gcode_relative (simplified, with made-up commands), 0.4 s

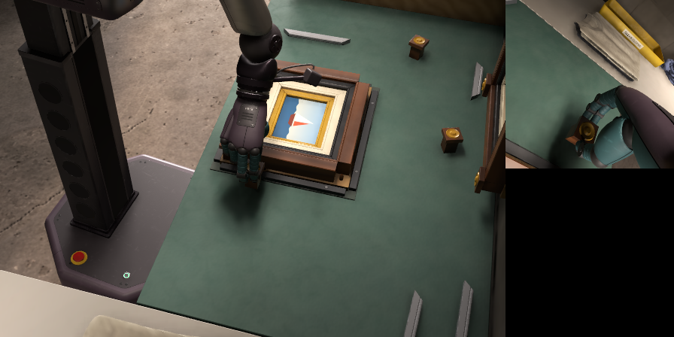R 476 -221 91, 1 1 -100, 13 -99 0, 31, tips 15 24 124, 23 70 125, 6 69 126, -10 40 60, -21 40 54. Base. Camera 787 -996 1043, -25 61 -75, 93 38 0

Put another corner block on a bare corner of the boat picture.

G91 G1 X-31.6 Y110.9 Z21.9 A0.0 B0.0 C0.0 S15.8
M100 (ring) 0.2 1.5 -3.0
M100 (little) -0.2 0.5 -1.0
